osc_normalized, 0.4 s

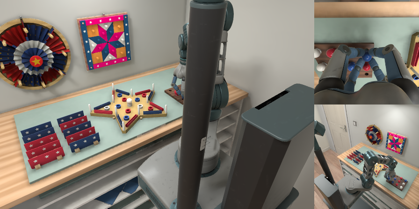R 414 -256 67, 0 0 -100, 73 68 0, 22, tips 0 -20 156, 21 0 157, 0 21 157, -20 0 157. Base. Camera -294 425 630, 68 -49 -55, -59 -81 -1

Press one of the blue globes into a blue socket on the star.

[0.160, 0.376, 0.280, -0.004, 0.001, -0.076, 0.92, 0.000, 0.000, 0.000, 0.000, 0.000, 0.000, 0.000, 0.000, 0.000, 0.000, 0.000, 0.000, 0.000, 0.000, 0.000]
